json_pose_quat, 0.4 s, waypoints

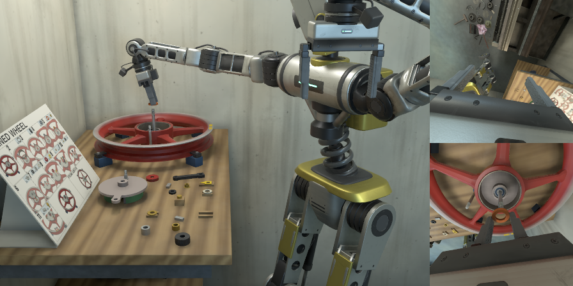R 290 -675 198, -22 14 -97, -50 -86 -1, 36. L 340 350 433, 0 0 -100, 89 -46 0, 110. Base. Camera 930 961 616, -46 -83 -32, -87 49 -1
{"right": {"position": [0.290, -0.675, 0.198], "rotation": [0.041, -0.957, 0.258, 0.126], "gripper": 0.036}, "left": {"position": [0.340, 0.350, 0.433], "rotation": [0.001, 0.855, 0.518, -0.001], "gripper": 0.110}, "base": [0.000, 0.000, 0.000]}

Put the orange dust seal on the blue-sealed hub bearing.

{"right": {"position": [0.291, -0.678, 0.154], "rotation": [0.034, -0.958, 0.257, 0.125], "gripper": 0.000}}
